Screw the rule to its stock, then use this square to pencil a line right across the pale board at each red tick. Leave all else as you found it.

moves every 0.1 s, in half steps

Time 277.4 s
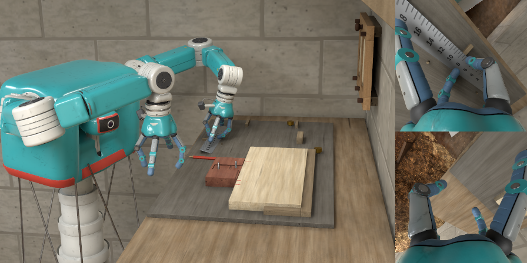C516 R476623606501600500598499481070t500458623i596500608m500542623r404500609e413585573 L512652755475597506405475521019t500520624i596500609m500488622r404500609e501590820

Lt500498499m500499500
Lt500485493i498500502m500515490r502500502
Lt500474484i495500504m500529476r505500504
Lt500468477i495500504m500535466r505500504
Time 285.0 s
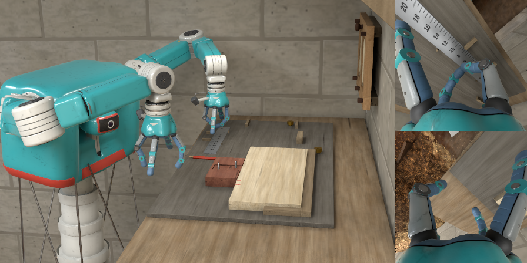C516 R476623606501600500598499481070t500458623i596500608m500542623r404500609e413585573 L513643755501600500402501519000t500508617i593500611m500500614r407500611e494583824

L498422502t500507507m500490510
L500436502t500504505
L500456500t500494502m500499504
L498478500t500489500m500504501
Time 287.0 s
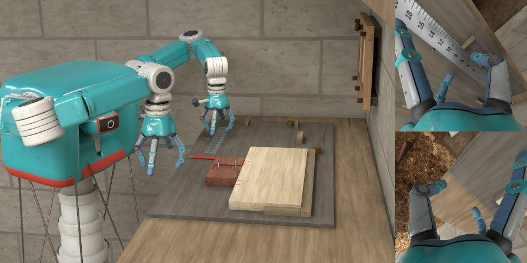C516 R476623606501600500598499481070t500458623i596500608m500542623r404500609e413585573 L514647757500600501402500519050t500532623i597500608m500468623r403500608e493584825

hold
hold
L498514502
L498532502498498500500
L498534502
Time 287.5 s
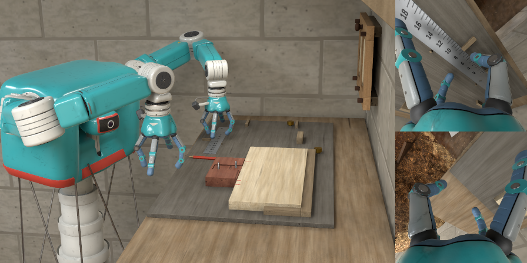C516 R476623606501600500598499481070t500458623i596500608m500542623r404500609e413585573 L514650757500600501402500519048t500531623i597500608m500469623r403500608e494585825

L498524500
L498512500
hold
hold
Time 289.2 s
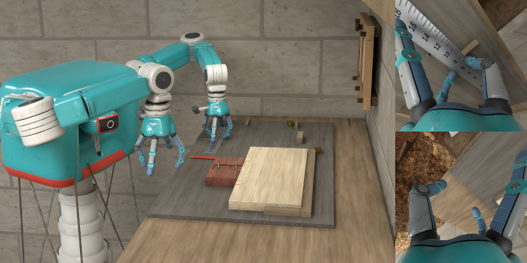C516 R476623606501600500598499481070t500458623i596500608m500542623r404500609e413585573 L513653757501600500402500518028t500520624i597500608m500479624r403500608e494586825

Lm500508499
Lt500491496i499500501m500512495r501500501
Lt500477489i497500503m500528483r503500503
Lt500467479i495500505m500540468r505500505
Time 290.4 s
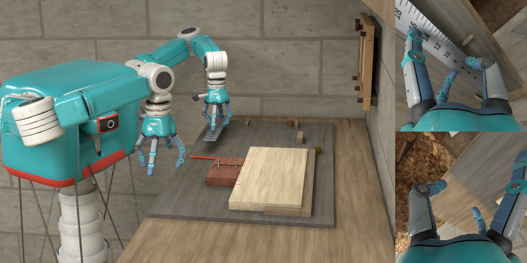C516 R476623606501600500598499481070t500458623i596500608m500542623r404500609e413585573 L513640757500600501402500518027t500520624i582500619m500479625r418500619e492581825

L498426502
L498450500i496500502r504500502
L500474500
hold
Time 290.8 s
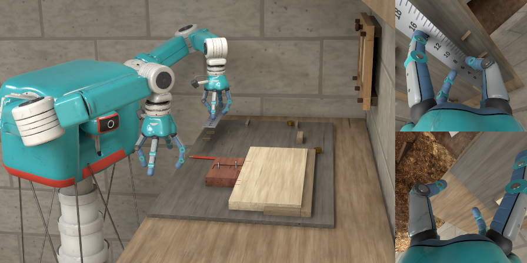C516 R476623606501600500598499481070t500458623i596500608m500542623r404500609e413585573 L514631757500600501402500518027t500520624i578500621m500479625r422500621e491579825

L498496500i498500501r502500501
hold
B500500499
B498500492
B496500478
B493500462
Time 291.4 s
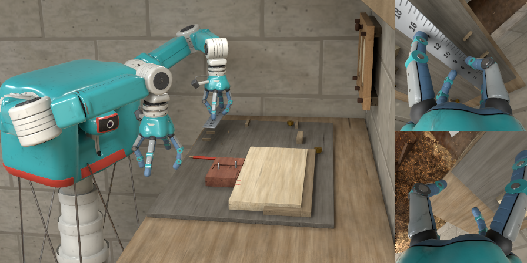C516 R473624605500600500598500478070t500458623i596500608m500542623r404500609e409585574 L514631755500600501402500521027t500520624i576500622m500479625r424500622e493579824

R496496499 L498496498 B490499449
R496498499 B488498438
L500496498500502500500 B486496429
B486495424
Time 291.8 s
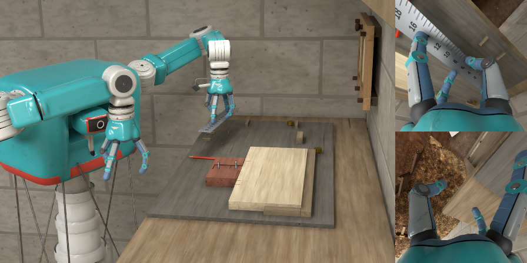C516 R452623599501600500593499464070t500458623i596500608m500542623r404500609e384585578 L516631740500600501407500536027t500520624i576500622m500479625r424500622e506579812

B487493421
R500498498 L502498498 B488491422
B489489427
B492487436
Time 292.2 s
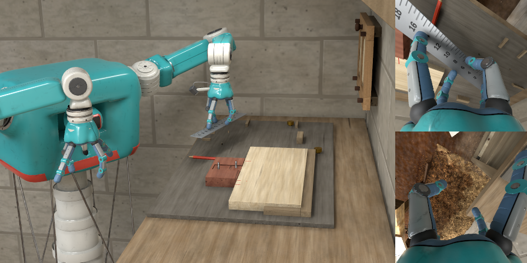C516 R428623596501600500586499448070t500458623i596500608m500542623r404500609e358585587 L516631724501600500414500552027t500520624i576500622m500479625r424500622e519579796

B495486450
L498498500 B498485470
R502498502 L501498504
R504496503 L501496506500498500500
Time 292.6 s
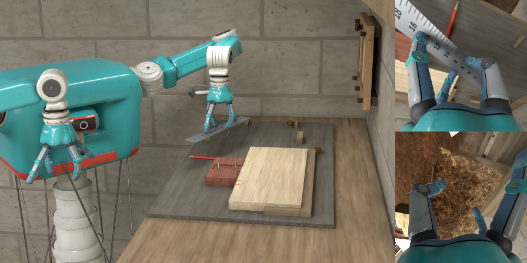C516 R417624595501600500581500441070t500458623i596500608m500542623r404500609e346585592 L516631715501600501419500559027t500520624i576500622m500479625r424500622e524579786

R501496504
hold
R498498500 L498496500
hold
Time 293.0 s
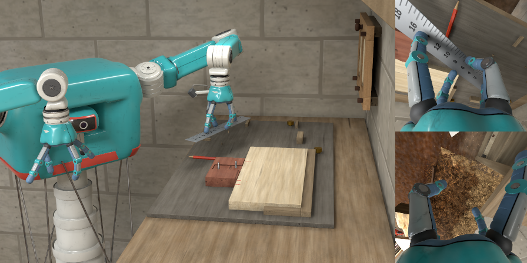C516 R417623595501600500580499441070t500458623i596500608m500542623r404500609e346585592 L516631715501600501419500559027t500520624i576500622m500479625r424500622e524579786

hold
L508496483500480500500 B500500500
L519496461500456500500
L532496437500432500500
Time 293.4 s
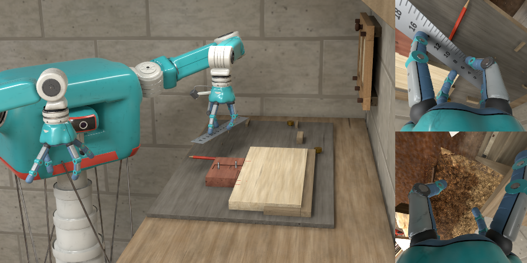C516 R417623595501600500580499441070t500458623i596500608m500542623r404500609e346585592 L518631711500600501411500545027t500520624i576500622m500479625r424500622e527581782

L542496420500414498500
L545496412500404498500
L545496410500400498500
L547496409498400498500e513516410
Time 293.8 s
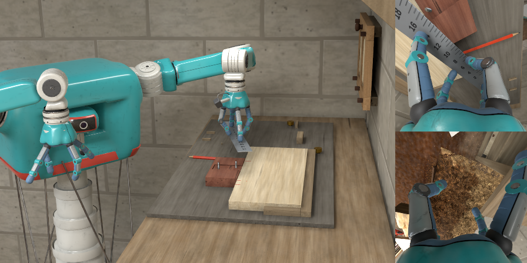C516 R417623595501600500580499441070t500458623i596500608m500542623r404500609e346585592 L528631692501600501403501478027t500520624i576500622m500479625r424500622e534589762

L547496407498400498500e505506413
L547494407498398498500e499504411
L547496409498400496500e494510406
L544504416498408496500e489510413
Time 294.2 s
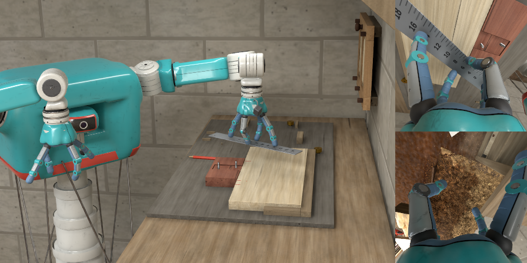C516 R417623595501600500580499441070t500458623i596500608m500542623r404500609e346585592 L539631672501600501445502417027t500520624i576500622m500479625r424500622e534591742

L537514429498420498500
L523528459498450498500
L506536487
L500526502
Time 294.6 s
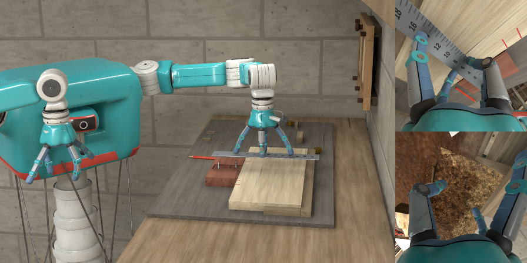C516 R417624595501600500580500441070t500458623i596500608m500542623r404500609e346585592 L544638662502600501481502402027t500520624i576500622m500479625r424500622e532594732

L500510502
hold
hold
hold
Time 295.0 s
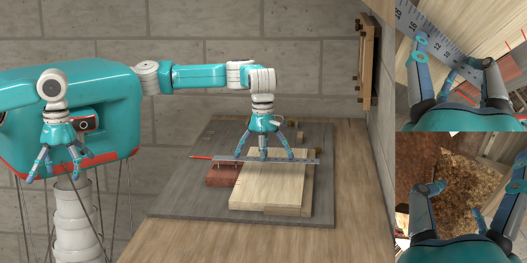C516 R417623595501600500580500441070t500458623i596500608m500542623r404500609e346585592 L544639662502600501480502402027t500520624i576500622m500479625r424500622e533595732

hold
L498502502500498502500
L501510504500496502500
L501514504
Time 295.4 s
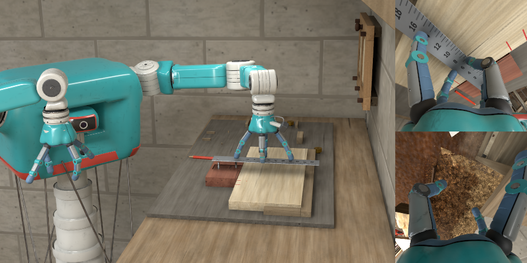C516 R417623595501600500580500441070t500458623i596500608m500542623r404500609e346585592 L544641662501600501481501402027t500520624i576500622m500479625r424500622e533595732

L500514502
L498514502
L498516502
L498516502
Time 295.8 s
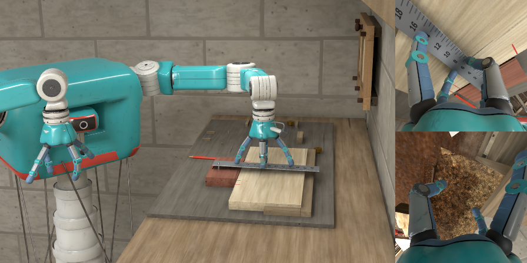C516 R417623595501600500580500441070t500458623i596500608m500542623r404500609e346585592 L545645662501600501482501402027t500520624i576500622m500479625r424500622e533597733

L498516500
hold
L500500502
hold
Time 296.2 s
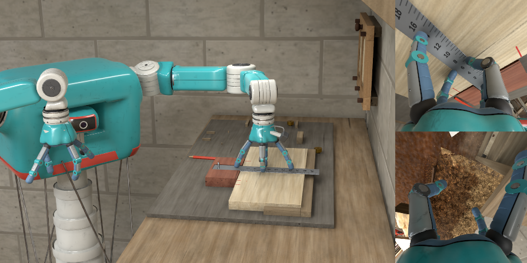C516 R417623595501600500580499441070t500458623i596500608m500542623r404500609e346585592 L544647662501600501482501402027t500520624i576500622m500479625r424500622e533598733

hold
Lt500493494m500516491
Lt500514497m500490499
Lt500511496m500491499
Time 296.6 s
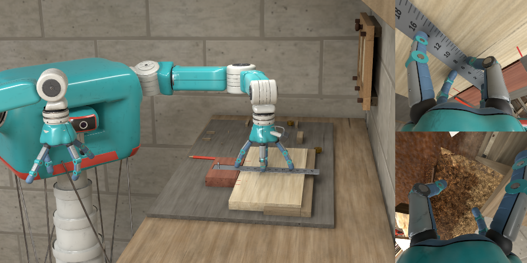C516 R417623595501600500580500441070t500458623i596500608m500542623r404500609e346585592 L545648663501600502482502402029t500522622i576500622m500480623r424500622e533598733

Lt500516498m500488501
L498498500t500507501m500493501
Lt500501503m500499501
Lt500496503m500501501
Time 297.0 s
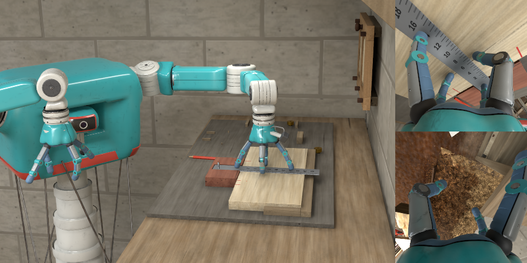C516 R417623595501600500580499441070t500458623i596500608m500542623r404500609e346585592 L545648662501600501482501402052t500535622i576500622m500470624r424500622e533598733

Lm500503501
Lm500504501
Lm500505500
Lm500505500
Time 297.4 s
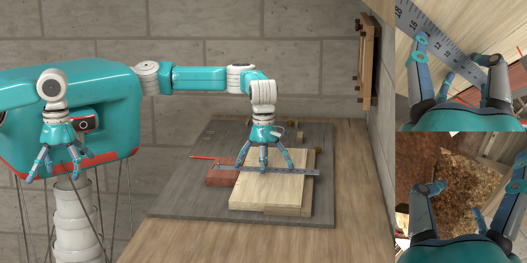C516 R417623595501600500580499441070t500458623i596500608m500542623r404500609e346585592 L545647662501600501482502402045t500531623i576500622m500472625r424500622e533598733

Lm500505499
L498498500m500503498
L498490500m500500498
L498480502m500497499
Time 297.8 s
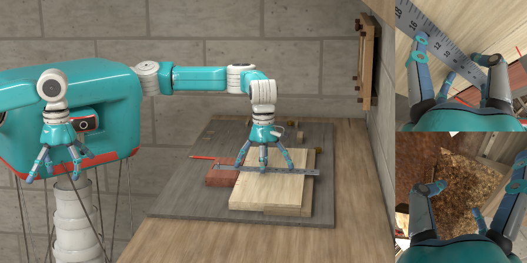C516 R417624595501600500580500441070t500458623i596500608m500542623r404500609e346585592 L544647662501600501482502402043t500531623i576500622m500475623r424500622e533598733

L500464502t500499500m500495500
L500456502
L498460502
L498470502
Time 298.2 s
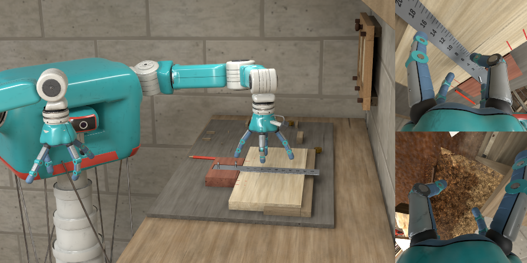C516 R417623595501600500580499441070t500458623i596500608m500542623r404500609e346585592 L544639663501600501482501402046t500530623i576500622m500471623r424500622e533595732

L500480500m500499500
hold
L498498502
hold
hold
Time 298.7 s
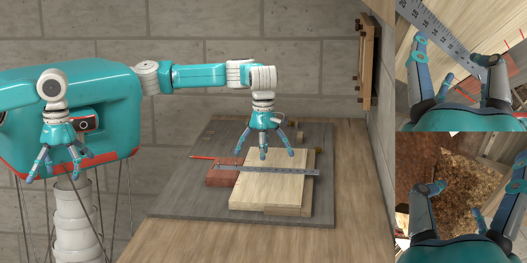C516 R417623595501600500580499441070t500458623i596500608m500542623r404500609e346585592 L545638662501600501482501402047t500530623i576500622m500470623r424500622e533594732

Lt500506502i499500500m500494502r501500500
Lt500519504i498500501m500480504
Lt500531502i498500501m500470502r502500501
Lt500532499i498500501m500464498r502500501
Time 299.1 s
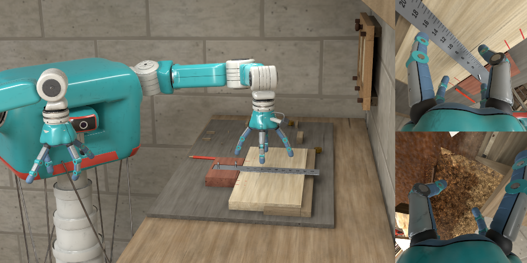C516 R417623595501600500580499441070t500458623i596500608m500542623r404500609e346585592 L545638662501600501482501402093t500554627i574500623m500448627r425500622e533594732

Lt500524497
hold
Lt500506498i499500500
Lm500498499
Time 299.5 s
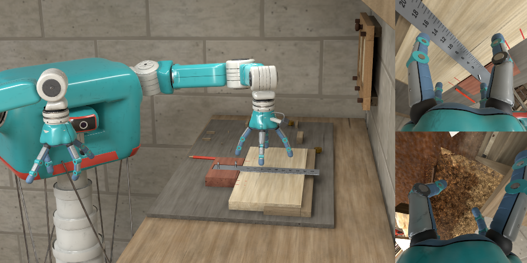C516 R417623595501600500580499441070t500458623i596500608m500542623r404500609e346585592 L545638662501600501482501402126t500572624i573500623m500428624r427500623e533594732

L501494504500498500500t500496499i495500500m500503499r505500500
L512486513500488500500t500488499i488500500m500511499r513500500
L526478529500474500500t500489500i488500500m500511500
L549482556500450500500t500490500i489500500m500511500r511500500
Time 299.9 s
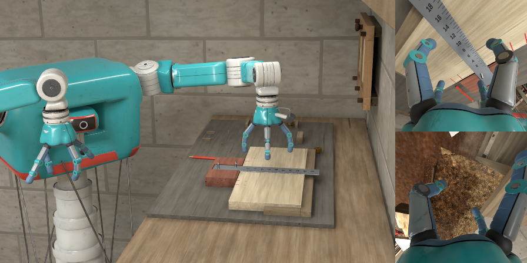C516 R417623595501600500580500441070t500458623i596500608m500542623r404500609e346585592 L549635667501600502496502400110t500562623i561500624m500439624r439500623e533593734

L573492581498426500500t500493500i489500500m500511500r511500500
L585498594498414500500t500494500i489500500m500511500r511500500
L589498596500412500500t500495500i489500500m500511500r511500500
L589496596500412500500t500494500i489500500m500511500r511500500
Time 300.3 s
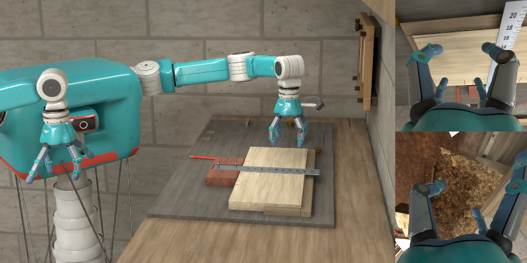C516 R417623595501600500580499441070t500458623i596500608m500542623r404500609e346585592 L567635687500600501557501418089t500554623i548500624m500451624r452500623e535592749

L589496596500410500500t500493500i489500500m500511500r512500500
L589498598500410500500t500492500i488500500m500511500r512500500
L587502596500412500500t500491500i488500500m500512500r512500500
L575514583500424500500t500492500i495500500m500505500r505500500
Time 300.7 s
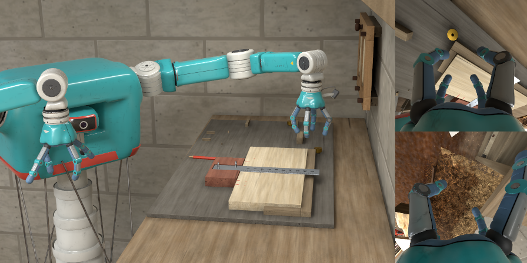C516 R417623595501600500580499441070t500458623i596500608m500542623r404500609e346585592 L586636708499600501596501470066t500544624i535500624m500464624r465500624e535591757

L561530567500438500500t500489500i495500500m500506500r505500500
L535540538500464498500t500497499i497500499m500503499r503500499
L510542513t500491498i484500495m500517495r516500495
L498528502t500496500i499500500m500501500r501500500
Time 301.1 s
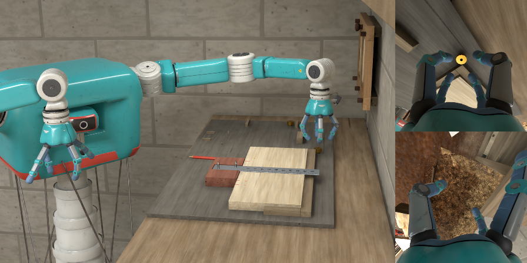C516 R417623595501600500580499441070t500458623i596500608m500542623r404500609e346585592 L592644715500600501600500492047t500535622i526500621m500474622r474500621e535594758

L498512500500500500500t500496501
Lt500498501
hold
Lm500499500
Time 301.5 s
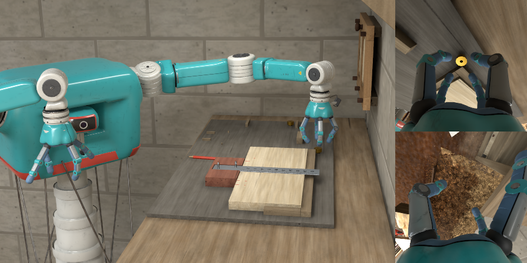C516 R417623595501600500580499441070t500458623i596500608m500542623r404500609e346585592 L592645715499600501600501493050t500532623i531500623m500468623r469500623e535595758

hold
L500498502t500495500i495500500m500505500r505500500
L500512502502502500500t500487500i487500500m500512500r512500500
L498528502t500487500m500512500r512500500
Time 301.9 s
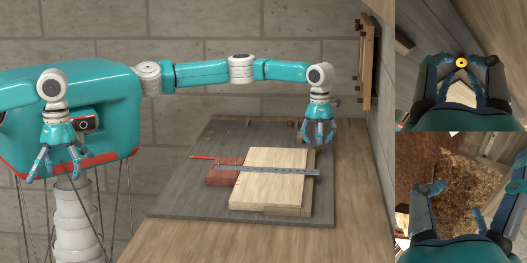C516 R417623595501600500580499441070t500458623i596500608m500542623r404500609e346585592 L592648715500600501600501492035t500523624i525500624m500475624r475500624e535596758

L498532500t500487500i487500500m500513500r513500500
L498524500t500496499i494500498m500506498r506500498
L500512502t500486492i479500489m500521489r521500489
L498504502t500478486i470500479m500530479r530500479
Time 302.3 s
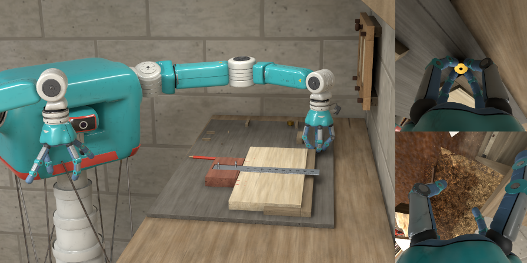C516 R417623595501600500580499441070t500458623i596500608m500542623r404500609e346585592 L592652715500600501600500492019t500515622i516500622m500483622r483500622e535598758

Lt500478486i470500479m500531479r531500479
Lt500475483i467500474m500534474r534500474
Lt500473480i464500470m500537470r537500470
Lt500472479i463500468m500538468r538500468
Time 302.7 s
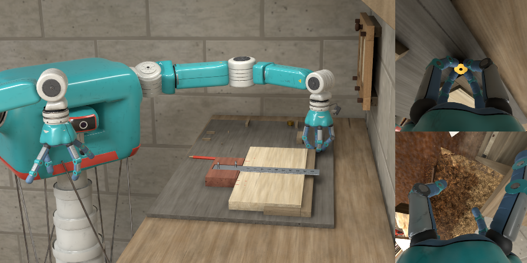C516 R417623595501600500580499441070t500458623i596500608m500542623r404500609e346585592 L592652715500600501600501492017t500514622i515500622m500484622r484500622e535598758

hold
hold
Lt500474482i465500472m500536472r535500472
Lt500479487i471500480m500530480r529500480
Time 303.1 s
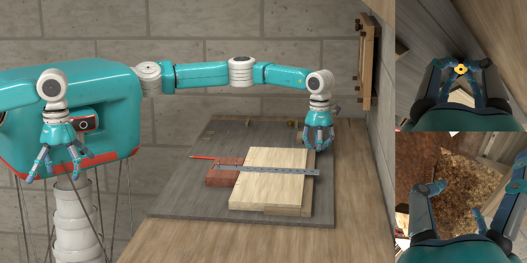C516 R417623595501600500580499441070t500458623i596500608m500542623r404500609e346585592 L592652715500600502600501492017t500514622i515500622m500484622r484500622e535598758

Lt500478486i470500479m500531479r530500479
Lt500476483i467500474m500534474r533500474
L500494502t500472479i463500468m500538467r538500468
L500474502t500474481i465500471m500536471r535500472
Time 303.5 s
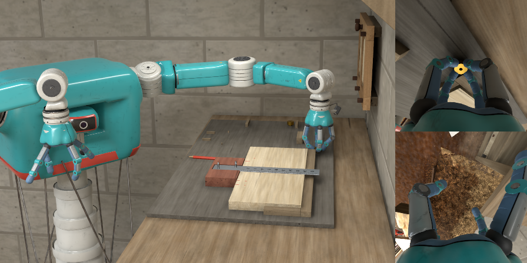C516 R417623595501600500580500441070t500458623i596500608m500542623r404500609e346585592 L592652715499600502600501492017t500514622i515500622m500484622r484500622e535598758

L498450500t500479487i471500480m500530480r529500480
L492428497500498498500t500480487i472500481m500529480r528500481
L480418488500492498500
L450438468500480500500
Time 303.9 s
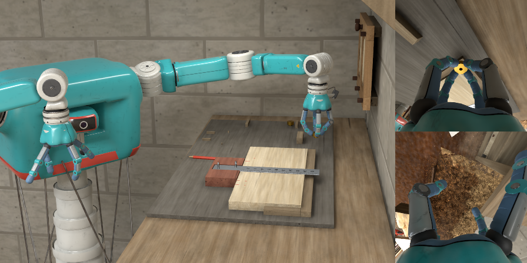C516 R417623595501600500580499441070t500458623i596500608m500542623r404500609e346585592 L589637713500600501600500496018t500515622i515500622m500484622r484500622e535592759

L419466448500468500500
L401486438500462500500
L397494434498458500500t500477485i468500477m500533476r532500477
L397496432498458502500t500478486i470500479m500531478r530500479e499494492
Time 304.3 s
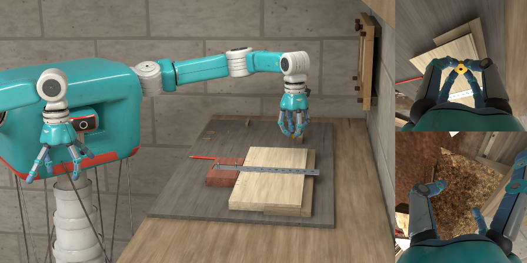C516 R417623595501600500580500441070t500458623i596500608m500542623r404500609e346585592 L568635698501600501597499525017t500515622i515500622m500484622r484500622e534590761

L395496433500458502500t500476483i467500475m500534474r533500475
L395496433500458500500t500473480i464500470m500537469r536500470
L397498432500458500500t500472479i463500468m500538467r538500468
L397498432498456500500t500474481i465500472m500536471r535500472
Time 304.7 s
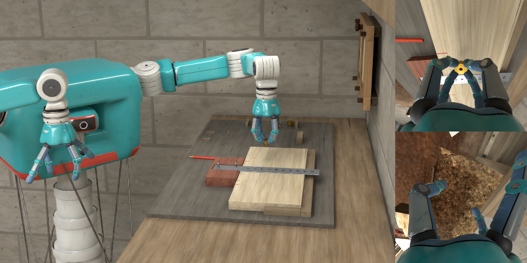C516 R417623595501600500580500441070t500458623i596500608m500542623r404500609e346585592 L546635683501600501585499553017t500514622i515500622m500484622r484500622e535590754

L397496434498458500500t500477484i468500476m500533475r532500476
L403496438500460500500t500476483i467500475m500534474r533500475
L412500445500464502500t500476484i468500476m500533475r532500476
L443512465500476502500t500480487i472500481m500529480r528500481
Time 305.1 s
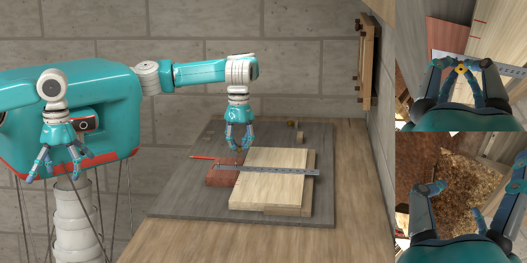C516 R417623595501600500580499441070t500458623i596500608m500542623r404500609e346585592 L526635670500600501567499574017t500515622i515500622m500484622r484500622e534591741

L474524485500488500500
L492520497
L498510500
L498500500498500500500
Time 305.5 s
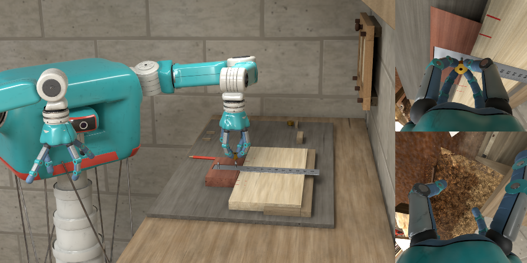C516 R417623595501600500580499441070t500458623i596500608m500542623r404500609e346585592 L524640668501600501565499576018t500515622i515500622m500484622r484500622e534593739

L500498502
L500496502
hold
L500498502500498500500
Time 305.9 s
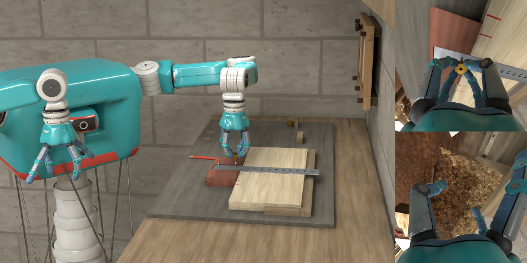C516 R417623595501600500580499441070t500458623i596500608m500542623r404500609e346585592 L525640668501600501564499576018t500515622i515500622m500484622r484500622e534593739

L502502502500488500500
L502506502500478502500
L502506500500482502500
L500508500500494500500
